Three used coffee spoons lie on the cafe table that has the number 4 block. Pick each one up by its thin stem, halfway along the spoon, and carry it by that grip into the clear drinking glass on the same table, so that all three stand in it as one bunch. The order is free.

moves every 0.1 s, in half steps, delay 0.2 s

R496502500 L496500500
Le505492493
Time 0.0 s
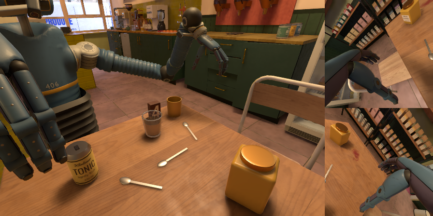C528 R455537298500600500576500435116t515473639i523611642m506611642r489611637e330544286 L549557440500600501424500565116t515527639i523389642m506389642r489388637e501587541

Le506470515
Le505456527
Le504450529
Le504452525
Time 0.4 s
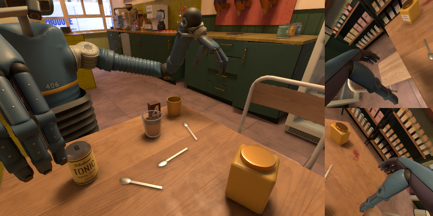C528 R455537298500600500576500435116t515473639i523611642m506611642r489611637e330544286 L549557440500600501424500565116t515527639i523389642m506389642r489388637e501584545

Le503456519
Le504458512
Le504456512
Le504460507
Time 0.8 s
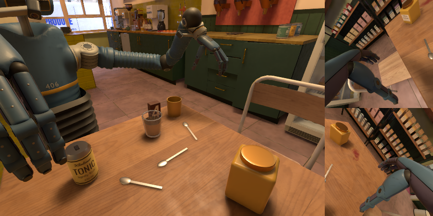C528 R455537298500600500576500435116t515473639i523611642m506611642r489611637e330544286 L549557440500600501424500565116t515527639i523389642m506389642r489388637e500571555

Le504464500
Le505466497
Le506468494
Le505470493
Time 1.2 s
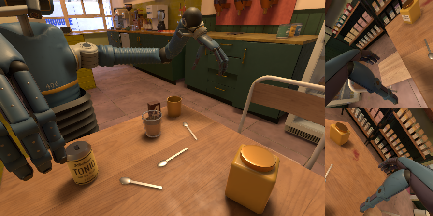C528 R455536298500600500576500435116t515473639i523611642m506611642r489611637e330543286 L549557440500600501424500565116t515527639i523389642m506389642r489388637e499560562

L497496499e506468490
Le506468490
Le506474490
Le507474487
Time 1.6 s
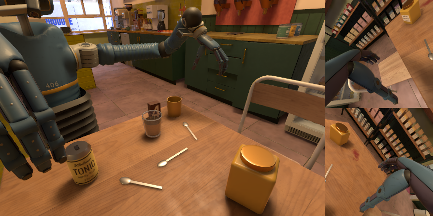C528 R455536298500600500576500435116t515473639i523611642m506611642r489611637e330543286 L549556440500600501424500565116t515527639i523389642m506389642r489388637e498551567

hold
hold
hold
hold
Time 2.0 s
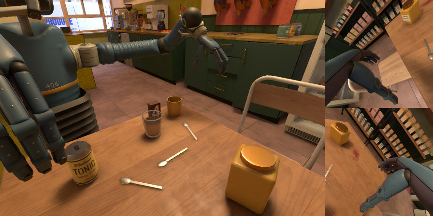C528 R455537298500600500576500435116t515473639i523611642m506611642r489611637e330544286 L549557440500600500424500565116t515527639i523389642m506389642r489388637e496545569

hold
Lr500512501
Lr499550491
Li501500500r500572464
Lr502560437
Lr502527446
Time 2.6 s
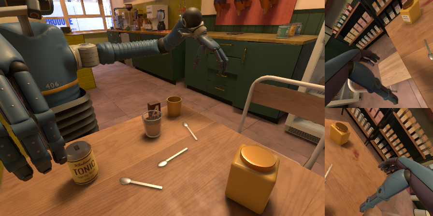C528 R455537298500600500576500435116t515473639i523611642m506611642r489611637e330544286 L549557440500600500424500565116t515527639i523389642m506389642r489410637e496545569

hold
hold
L496500497r500500498
L487502480t500497501i500504500m500504500
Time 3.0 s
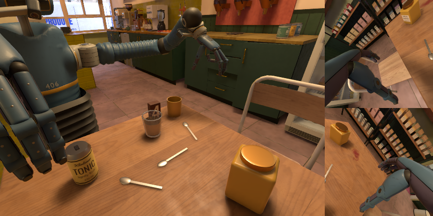C528 R455537298500600500576500435116t515473639i523611642m506611642r489611637e330544286 L549557440500600500424500565116t515527639i524389642m506389642r491469572e496545569

L476508459499502498500t500494502i500507500m500507500
L464516436498504496500t500491502i500510500m500510500e531506434
L455524420496504497500t500489502i500510500m500510500
L450526411495506496500t500490503i500510500m500511500
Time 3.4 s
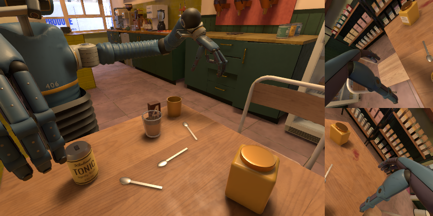C528 R455537298500600500576500435116t515473639i523611642m506611642r489611637e330544286 L547558435500600500424500565116t515525640i524393642m506393642r491469571e498545566

L450534406495508496500t500490502i500510500m500511500
L450534406495508496500t500489500i500511500m500511500e533522412
L449534407495508496500t500489499i500511500m500510500e530520412
L449532407494508494500i500511500m500510500e527524406
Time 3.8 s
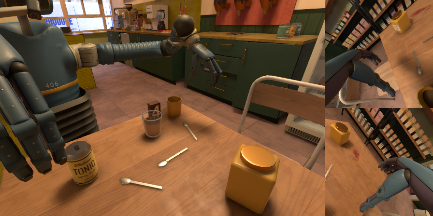C528 R455537298500600500576500435116t515473639i523611642m506611642r489611637e330543286 L537564417503600497427504568089t515511644i524407642m506407642r491469571e503547554

L449534407494508494500t500497497i500510500m500510500e524526408
R496498502 L449536409493508495500t500495498i500510500m500511500
L450540411494508497500t500495500i500510500m500511500
L452542410495508496500t500492501i500511500m500511500
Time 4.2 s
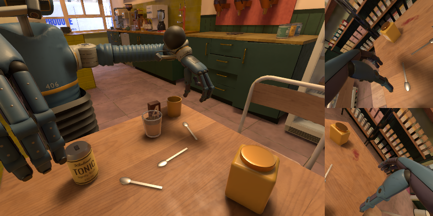C528 R455536298500600500576500435116t515473639i523611642m506611642r489611637e330543286 L527571396507600494431509572066t515502643i524421642m506421642r491469571e508550539

L451540408495508496500t500491501i500511500m500510500e512532403
L450542411495508496500t500490501i500511500m500510500e507532403
L452546414495508496500t500490501i500505500m500505500e504536405
L454550418495506496500t500489500i500503500m500504500e500540410
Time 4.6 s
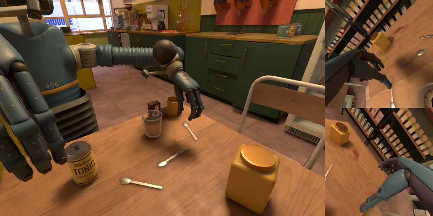C528 R455537298500600500576500435116t515473639i523611642m506611642r489611637e330544286 L518580377509599490436513576043t515493644i524435642m506435642r491469571e511555523

L461552426495506496500t500489500e496542416
L472548447t500493501i499505499m500505499r500500499e495538435
L482544471t499500500i500501500m501500500r501500500
L492524489t499499500
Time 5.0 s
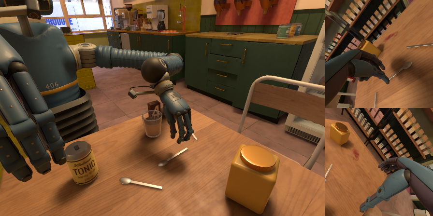C528 R455536298500600500576500435116t515473639i523611642m506611642r489611637e330543286 L509590359511598487440517578023t515479644i524441642m506442642r491469571e511561507

Lm500498500
Li500499500
Lr499500500
hold
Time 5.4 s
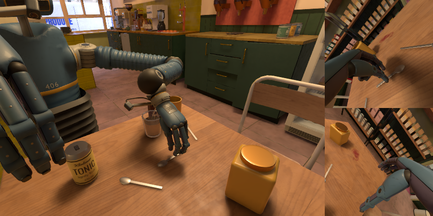C528 R455537298500600500576500435116t515473639i523611642m506611642r489611637e330544286 L506596354511598486441518579019t514476645i524442642m507442642r492469570e510564503

hold
hold
hold
L497500504
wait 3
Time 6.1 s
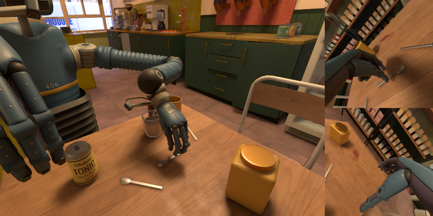C528 R455537298500600500576500435116t515473639i523611642m506611642r489611637e330544286 L506596355511598486441518579019t514476645i524442642m506442642r491469570e510564503

L498502501
L498504501
L497508504
L497510504
L497510504
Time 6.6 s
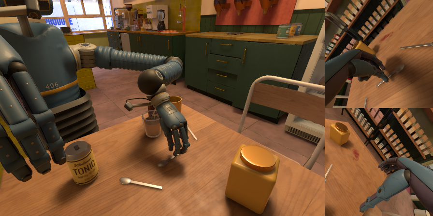C528 R455537298500600500576500435116t515473639i523611642m506611642r489611637e330544286 L506597355511598486441518579019t514476645i524442642m506442642r491469570e510564503

L496508502
L498508501500498500500
L498508501
L498508501
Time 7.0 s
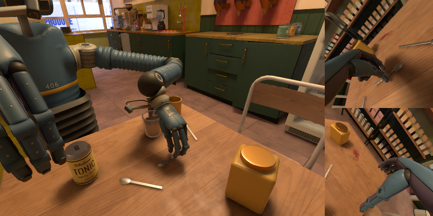C528 R455537298500600500576500435116t515473639i523611642m506611642r489611637e330544286 L506599355511598486441518578019t514476645i524442642m506442642r491469570e510566504

L496508502
L497508504
L499508503
L498508501
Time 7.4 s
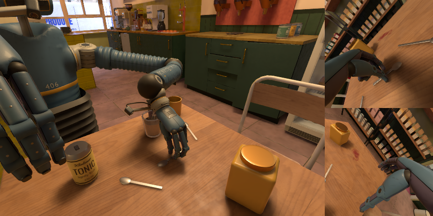C528 R455537298500600500576500435116t515473639i523611642m506611642r489611637e330544286 L506601355511598486440518578019t514476645i524442642m506442642r491469570e510567503

L498510501
L498512501
R498502501 L499500503t501500500
hold
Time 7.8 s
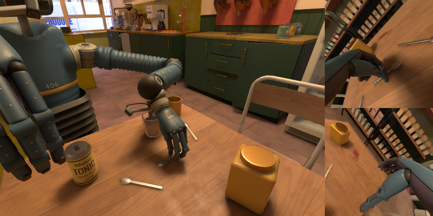C528 R455536298500600500576500435116t515473639i523611642m506611642r489611637e330544286 L506601355511598486440518578019t514475644i524442642m506442642r491469570e510567504

hold
hold
hold
hold
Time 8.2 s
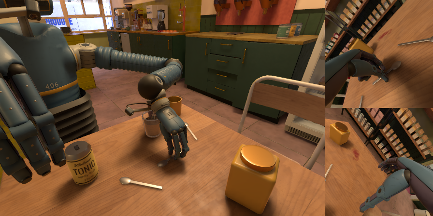C528 R455537298500600500576500435116t515473639i523611642m506611642r489611637e330544286 L506601355511598486440518578019t515475644i524442642m506442642r491469570e510567504

L498506501
L498508501
L498508501
hold
hold
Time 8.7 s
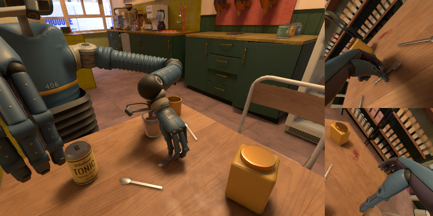C528 R454537298500600500576500435116t515473639i523611642m506611642r489611637e330544286 L506601355511598486440518578018t515475644i524442642m506442642r491469570e510567504

Lt500497500i500504500m500503500
R499498503 Lt500495500i500505500m500504500
Li500505500m500504500
Lt501495500i500505500m500505500
Lt501495500i500505500m500504500
Li500505500m500505500
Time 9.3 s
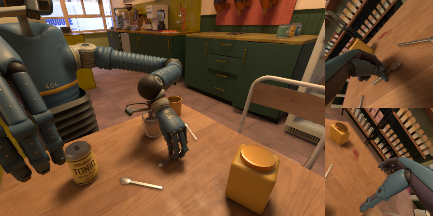C528 R454537298500600500576500435116t515473639i523611642m506611642r489611637e330544286 L506602355511598486440518578013t514474644i524447642m506446642r491469570e510567504

Lt500495500i500505500m500505500
Lm500505500
Li499500500
Lt501495500i500499500m500500499
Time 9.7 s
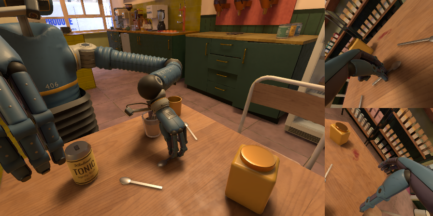C528 R455537298500600500576500435116t515473639i523611642m506611642r489611637e330544286 L506602355511598486440518578006t514473644i524453642m506451642r491469570e510567504

Lm500499500
Lt501495500
hold
Lt500495500
hold
L499512498t500499500
L498520496497502499500t501495500i499502499m500502499r500500499
L498518496t501492500i499503499m500503498r500500496
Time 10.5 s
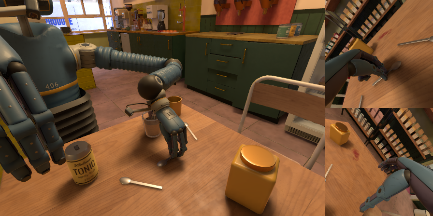C528 R455537298500600500576500435116t515473639i523611642m506611642r489611637e330544286 L506602355511598486440518578003t514470644i524453642m506452642r491469570e510568504

L499510498
L501498497r500499496
L501484497r500499496
L500478500m500503499
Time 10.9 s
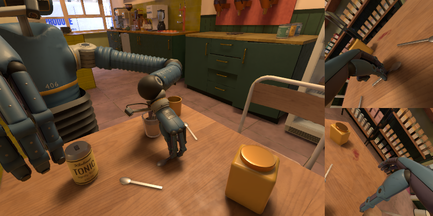C528 R454537298500600500576500435116t515473639i523611642m506611642r489611637e330544286 L506602355511598486441518578002t513471644i523454642m506453642r491469567e510568504

L496482502r500499497
Lt500495500m500506498r500499497
hold
Li500502500m499506497r500498498
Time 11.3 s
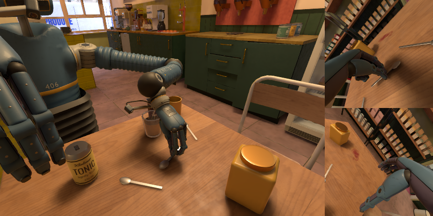C528 R455537298500600500576500435116t515473639i523611642m506611642r489611637e330544286 L506599354511598485441519578000t515468644i523455641m507451643r491467562e510567503

hold
hold
L496500502
hold
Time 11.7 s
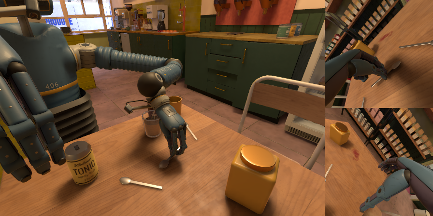C528 R455537298500600500576500435116t515473639i523611642m506611642r489611637e330544286 L506599354511598485441519578000t514468644i523456642m506452643r491465560e510567503

hold
hold
L495482507500506496500
L493462513497512490500e502484499
L490452519496520484500t499494499e503482514
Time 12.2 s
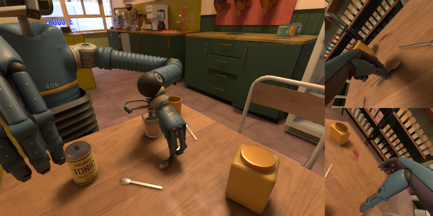C528 R455537298500600500576500435116t515473639i523611642m506611642r489611637e330544286 L506599354512598485441519578000t514468644i523456642m506452643r491465560e510567503

L487454523496526480500t501494499m500502499e501488520
L486462525495528478500i499502499m500502500e501494527
L489464526494530476500t501494500
L489466526494530476500t501494500
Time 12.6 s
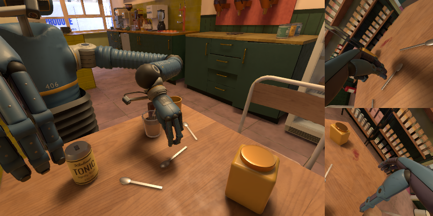C528 R454537298500600500576500435116t515473639i523611642m506611642r489611637e330544286 L504590358520596481455526585000t514466644i523456642m506456641r491465560e511562509

L487468527495528478500
L486470525495528478500
L487472527495528478500t501497500i500501499m500501499
L487474527495530478500r500501501
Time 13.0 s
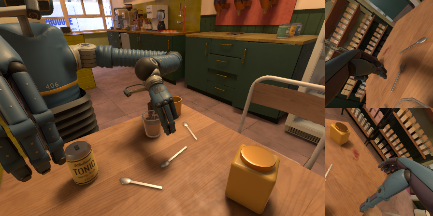C528 R455537298500600500576500435116t515473639i523611642m506611642r489611637e330544286 L503582362532590471479536591000t514465644i523456642m506456642r491465560e511559519

L487474527495530478500r500501502
L488474529495528478500r500501503
L488476529495528478500e495484532
L486478530497530477500
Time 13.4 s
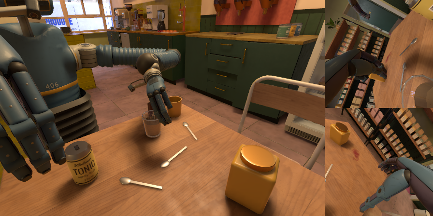C528 R455537298500600500576500435116t515473639i523611642m506611642r489611637e330544286 L501576367539583460506541591000t515466644i524455642m506455641r491466561e510556530

L487476532494530476500
L487478534495528478500
L487480534495528478500
L486482537497530477500
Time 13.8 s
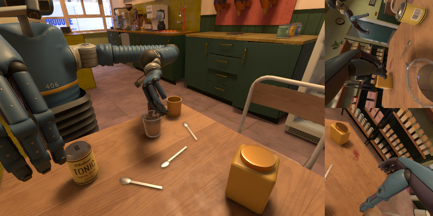C528 R455537298500600500576500435116t515473639i523611642m506611642r489611637e330544286 L499570373544574449532540586000t515466644i524455642m506455641r491466563e507551541

L485484540497530477500
L482486543495528478500
L481492544495528478500
L483506541495524482500e488482524
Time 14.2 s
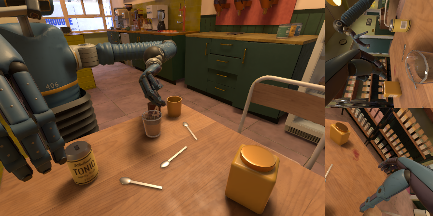C528 R455537298500600500576500435116t515473639i523611642m506611642r489611637e330544286 L496565381544564437556535575000t515466644i524455642m506455641r491466563e504545553

L486516533498516488500e493492513
L489514517499508494500
hold
hold
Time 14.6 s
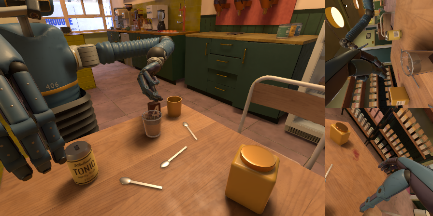C528 R455537298500600500576500435116t515473639i523611642m506611642r489611637e330544286 L494566389540556428572529563000t515466644i524455642m506455641r491466563e499541564

hold
hold
hold
L493500499
